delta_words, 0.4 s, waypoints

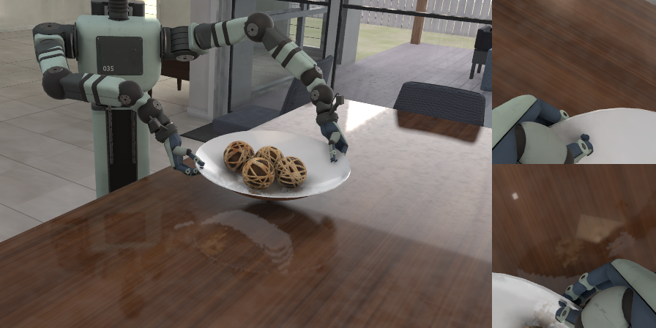R -92 557 1354, 94 17 -30, -19 98 -5, 2, tips 13 34 103, 18 46 104, 6 50 104, -10 52 101. L 282 556 1452, -26 54 -80, -74 -64 -19, 0, tips 15 -35 103, 18 -47 106, 4 -45 106, -12 -42 102. Camera 669, 2 37 93, 100 -5 0

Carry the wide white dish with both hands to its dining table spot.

R right 51 up 3 away 50 ccw 2 tipright 1 close 2t508535477i498479488m498487494r501496499 L right 40 up 2 away 55 ccw 1t500467479i498527485m501515491r503510495
